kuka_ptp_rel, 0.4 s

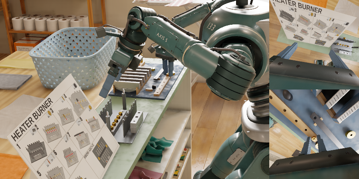R joints 83 92 -104 112 82 -70 -32, 326 -459 32, 0 0 -100, 80 -61 0, 21. L joints 0 101 27 128 98 -82 39, 386 336 314, 47 -3 -88, -7 -100 -1, 110. Torso joints 376. Base. Camera 88 1441 792, 19 -90 -40, -98 -18 -5

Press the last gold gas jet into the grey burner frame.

R: PTP_REL {A1 -0.08, A2 0.30, A3 -0.05, A4 0.36, A5 -0.38, A6 0.47, A7 0.18}
R: GRIP(0.0)
